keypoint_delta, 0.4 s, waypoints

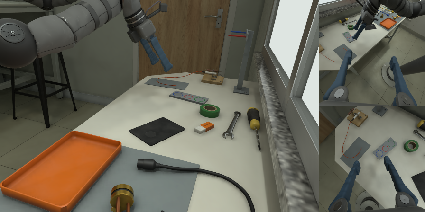R 15 200 811, 48 84 27, 49 0 -87, 79. L -173 85 993, 25 61 -76, -96 2 -30, 124. Camera 318, 2 41 91, 100 -5 0

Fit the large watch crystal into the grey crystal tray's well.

done
